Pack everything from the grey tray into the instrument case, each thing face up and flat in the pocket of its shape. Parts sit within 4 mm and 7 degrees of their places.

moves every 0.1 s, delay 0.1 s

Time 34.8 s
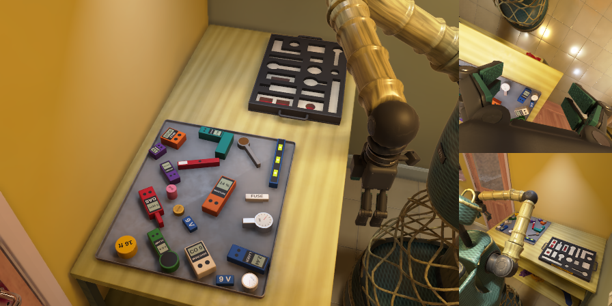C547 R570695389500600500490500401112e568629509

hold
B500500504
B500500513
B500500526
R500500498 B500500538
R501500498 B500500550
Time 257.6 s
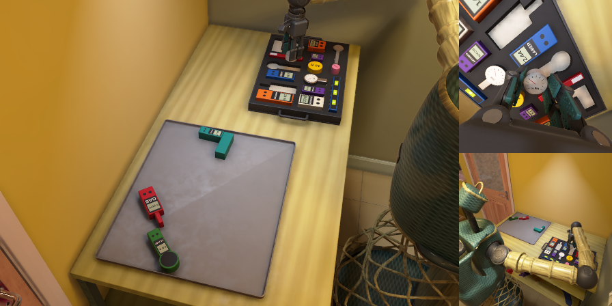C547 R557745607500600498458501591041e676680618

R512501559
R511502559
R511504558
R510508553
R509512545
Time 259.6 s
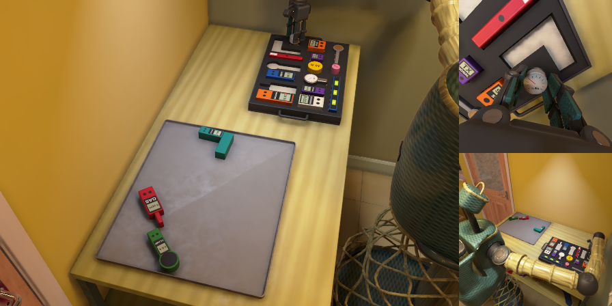C547 R566756651500600499458501591041e680685618

hold
R501502500
R501504501
R501506502
R501506502
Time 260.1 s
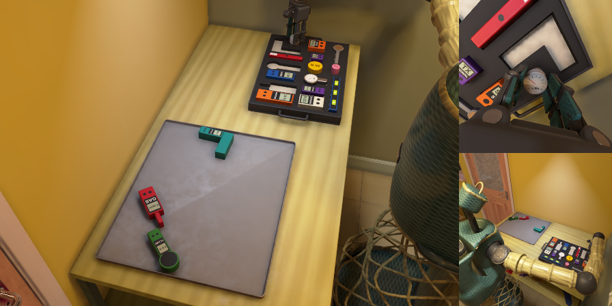C547 R566757651500600499458501591041e680685618

R501505501
R500505500
R500504499
R500504499
R500504499501500500500
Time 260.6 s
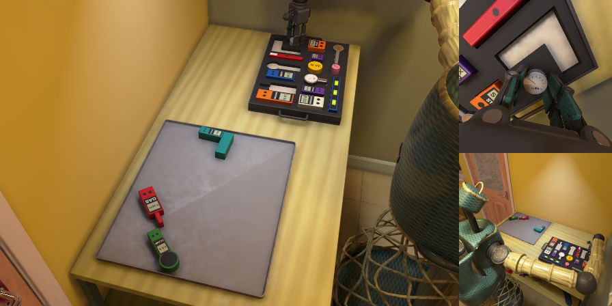C547 R566761651500600499458501591041e680686618

R499504499
R499503499
hold
R500502500
hold
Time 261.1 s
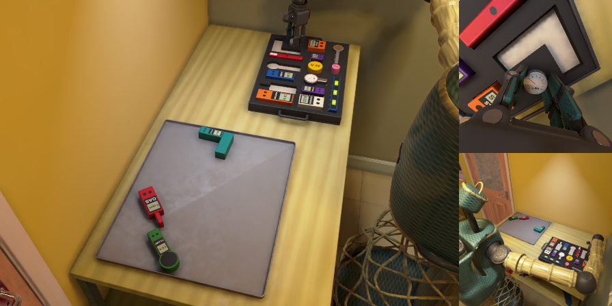C547 R566762651500600500458500591041e680686618

hold
R500500500
hold
hold
hold
R500499499
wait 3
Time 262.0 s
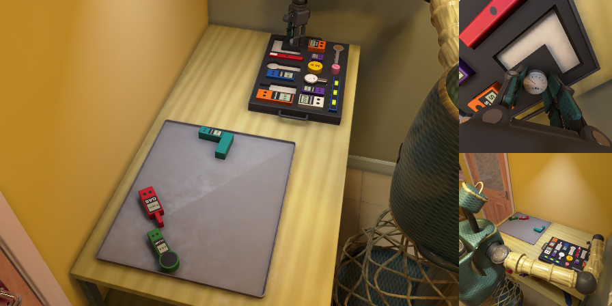C547 R566762651500600500458500591041e680686618

R500499499500500500510
R500499499500500500508
hold
R499500500
hold
R500495500
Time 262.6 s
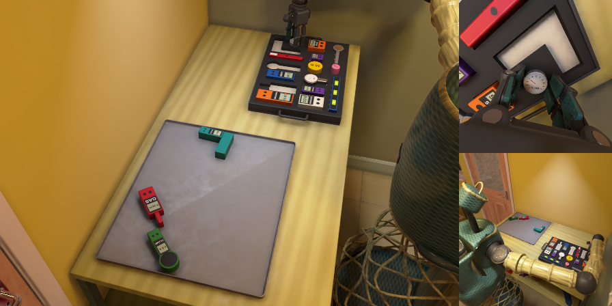C547 R566762651500600500458500591050e680686618

R500489498
R494479488
R488473474500499500503
R481477461500496500500
R477485452500493499500
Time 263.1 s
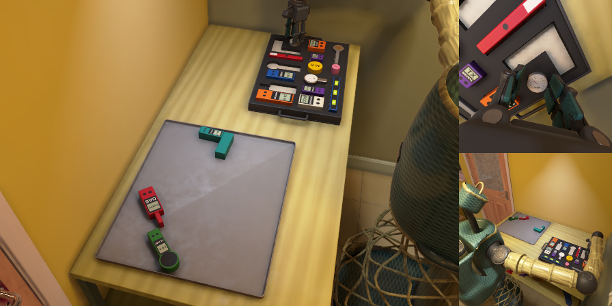C547 R563754647500600499458500591052e680684618

R475491447500491499500
R475495446500490500500
R475497447500490500500
R475498448500490500500e478497501
R475500448499489500500
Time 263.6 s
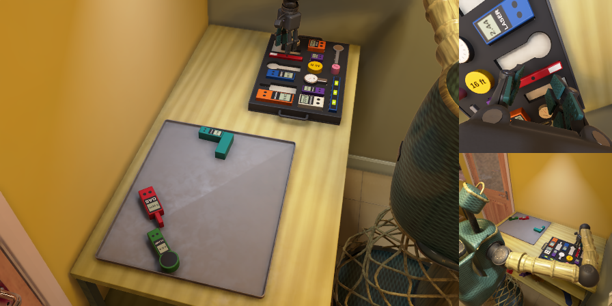C547 R551750620500600500444500583053e670679618

R476502450499489500500
R478502453499489500500
R478502453499489500500
R476501451499490500500
R475498448500490501500
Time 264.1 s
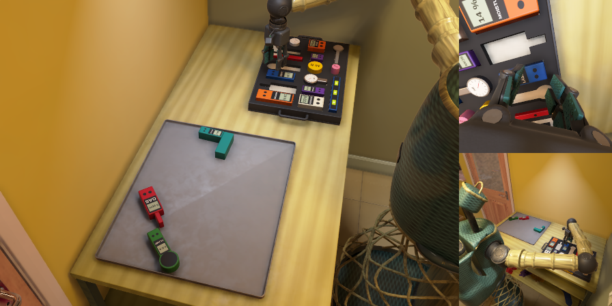C547 R538750593501600500428501570053e654675618

R476498448500489501500e463493493
R476499449499489500500e462494492
R476500450499489500500e459494490
R475500449499489500500e458493488
R476499448500490500500e457494486
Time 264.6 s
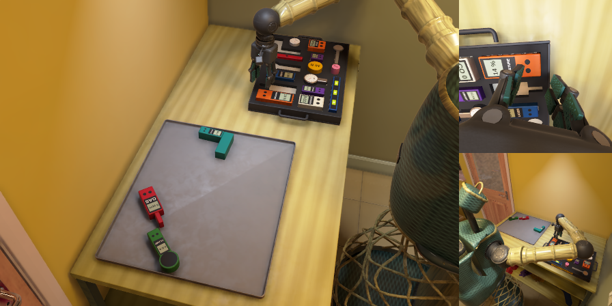C547 R525750565501600500416501554053e633671613

R476499449500490501500
R476499449500489501500
R476500449499489500500
R476500449499490500500
R476500449500489500500e457499477
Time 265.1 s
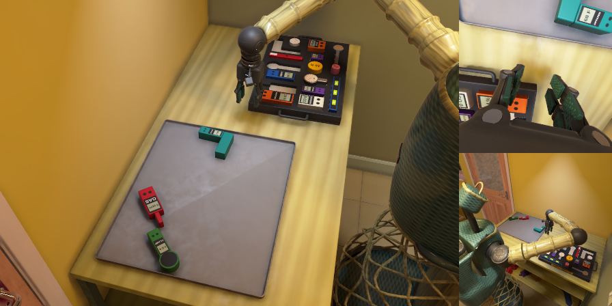C547 R512750537501600500407501536053e609667604

R476499449500489501500
R476499450500490501500
R476500450500489500500
R476500449499489500500
R476499449499489501500e462503468
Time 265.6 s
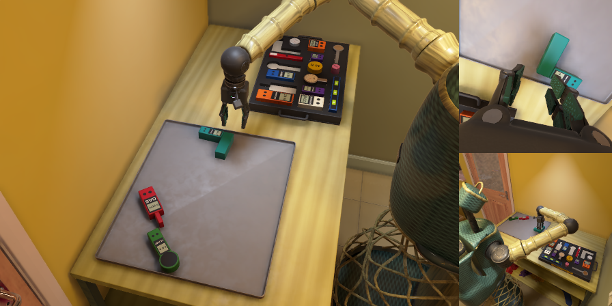C547 R499750510501600500401501516053e586665589

R476499450500490501500e463504466
R476500449500490500500
R476500448500489500500
R476500449500489501500
R477499450499490501500
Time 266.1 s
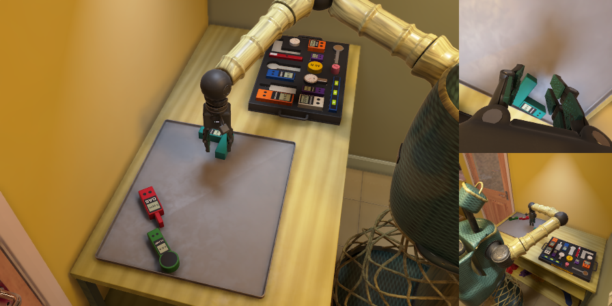C547 R486750482501600500400501496053e565666569

R476499450499490501500
R476500449500489501500
R476500449500489501500
R476500450500489501500
R476500451500490501500
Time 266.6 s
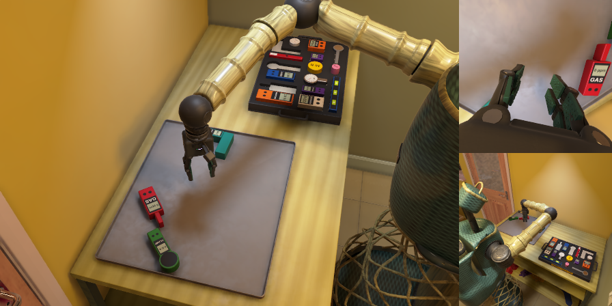C547 R473749455501600500403501476053e549669545

R476500450500490501500
R476500449500489501500
R476501450500489501500
R476503451500490501500
R477504452500491501500
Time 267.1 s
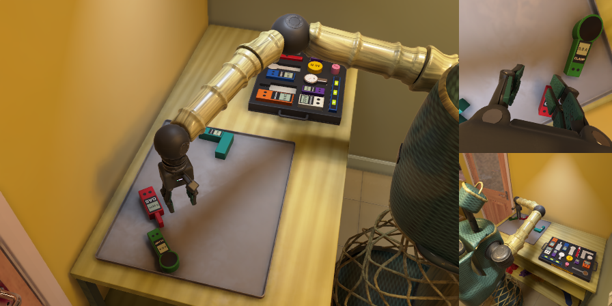C547 R460750428501600500410501457053e539674517

R479507456499493501500
R482510462499496501500
R486513473
R490516482
R494514492
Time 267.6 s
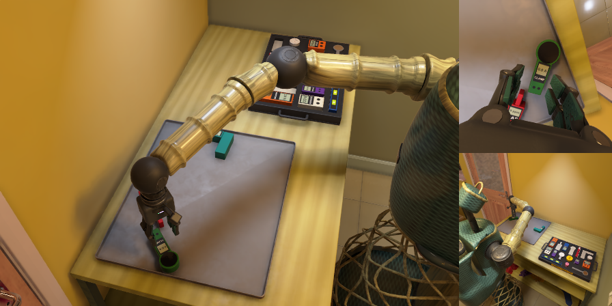C547 R450754406501600499415501448053e535682490

R498510498
R500505501
hold
hold
hold
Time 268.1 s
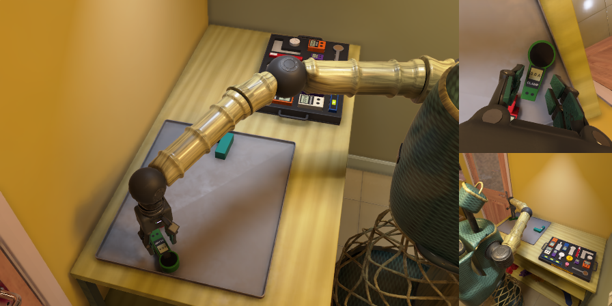C547 R449759403500600499415500448053e534685486

hold
hold
R501500502
R501501503
R501500502
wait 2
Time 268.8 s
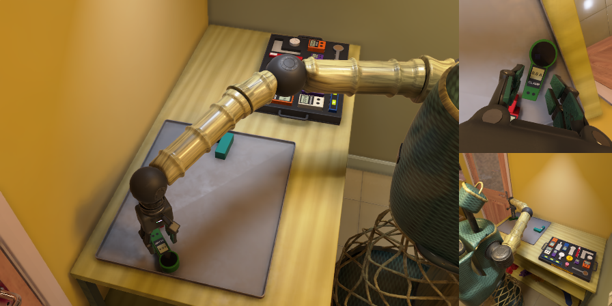C547 R449759404500600499415500448053e534685487

R500501500
R500504500
R500507499
R500510499
R500513500
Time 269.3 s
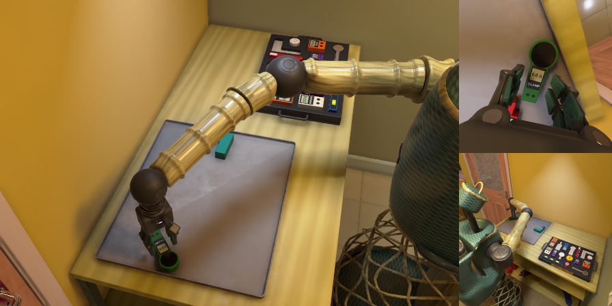C547 R449761404500600499415500448053e534686487

R500512500
R500510500
R500506499
R500503500
R500501500
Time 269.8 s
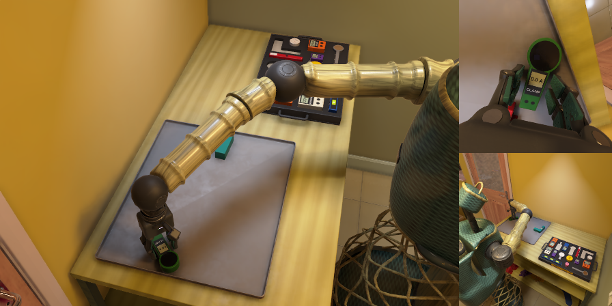C547 R449766404500600499414500448053e534689486

R500500500501499500479
hold
R500499500500500500500
hold
R501500500500500500493
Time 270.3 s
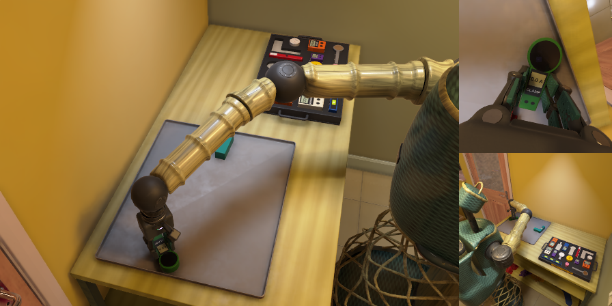C547 R449767404500600500415500448036e534689486

hold
R500499499
R500493500500500500504
R501484501
R503470505
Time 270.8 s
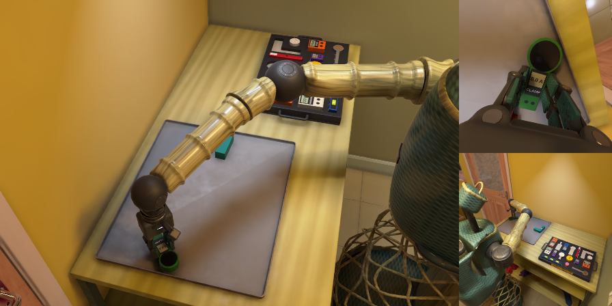C547 R449765404500600500415500448036e534689486

R507460512499501500500
R513461527499503500500
R520471539500506499500
R523480547500512499500
R524487549500516499500
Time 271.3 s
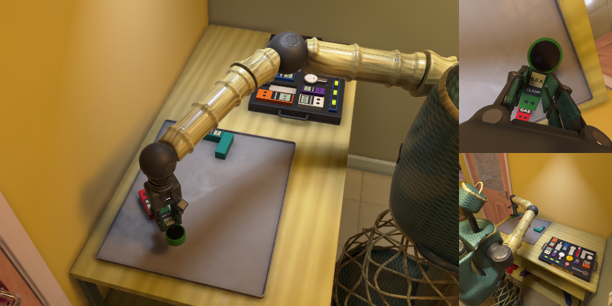C547 R455748417500600500412500453036e536676502

R526493550500518499500
R526496551500518499500
R526498551500518499500
R526499551500518499500
R526500551500519499500
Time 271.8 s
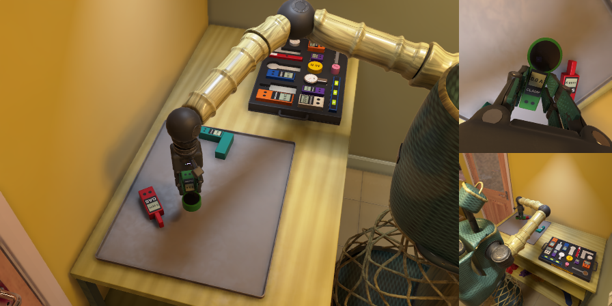C547 R469745443499600500401499484036e544668532

R526500551500519499500
R526500551500518499500
R526500551500518499500
R526500551500518499500e530497544
R525500551500519499500
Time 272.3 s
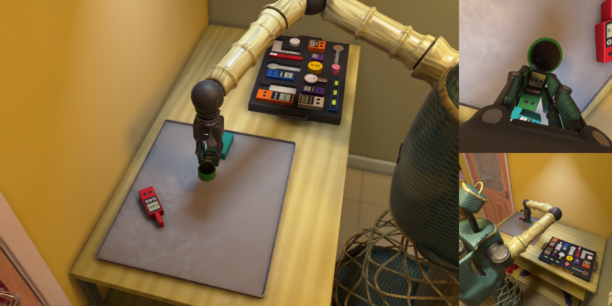C547 R483745470500600500402500518036e558663558

R525500552500519499500
R526500551500518499500
R526500550500518499500
R526500550500518499500
R526499551500518500500
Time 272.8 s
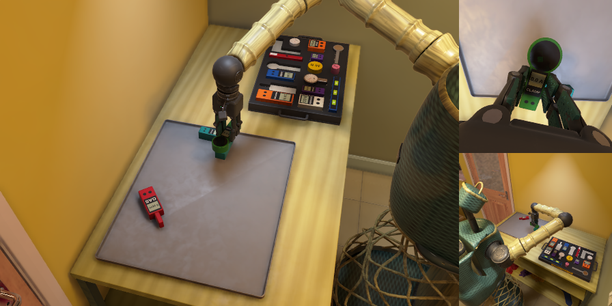C547 R496746498500600499413501550036e577661579

R526499551500519500500e542501533
R526500550500519499500e542503531
R525500550500518499500e542502528
R525499550501518499500e543502526
R526499550501518499500
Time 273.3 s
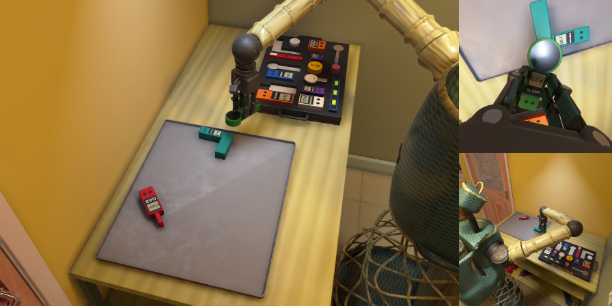C547 R510746525500600499435501576036e599661597

R525499549500518500500
R525499550500518500500
R526500550501518500500
R526500549501518499500
R525499549500518499500e544510515
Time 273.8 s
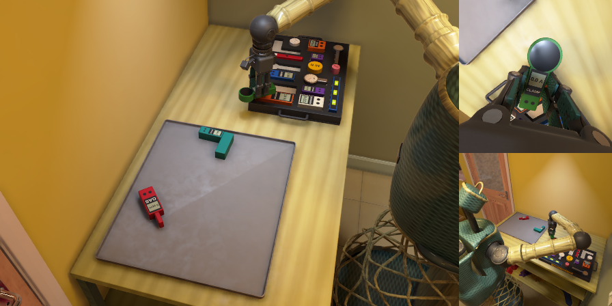C547 R524746552500600499465501594036e624663609

R525499549500518500500e544512513
R525499549501518500500e543511511
R526499549501518499500
R525500549500517499500
R525502549500517500500
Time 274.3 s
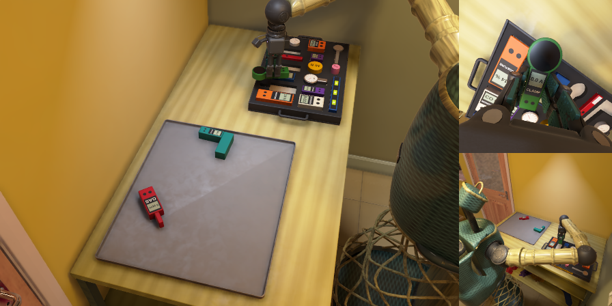C547 R537746579500600499498501600036e648669616

R525503549501517500500
R524505547501514500500
R521509541501509500500
R517513534501505500500
R512516524
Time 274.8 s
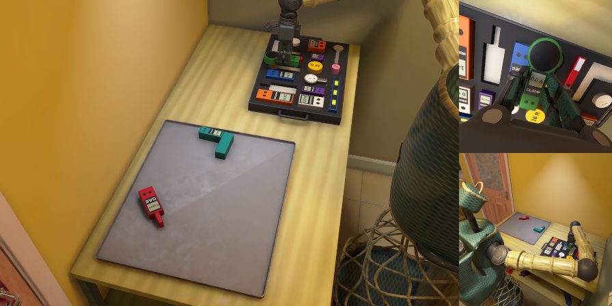C547 R550750604500600499523501597036e667675618

R507517514e507511501
R503514505
R501509500
R499503499500500500500
R499500499
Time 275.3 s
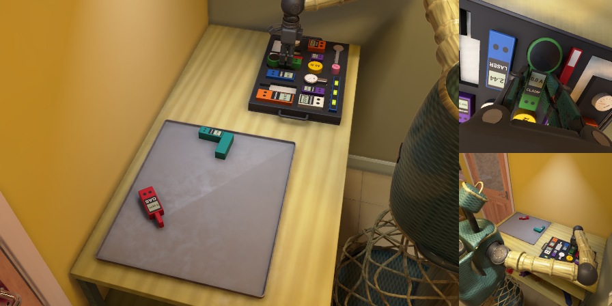C547 R553757610500600500523500597036e671679618

hold
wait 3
R500498498
R500498497
hold
hold
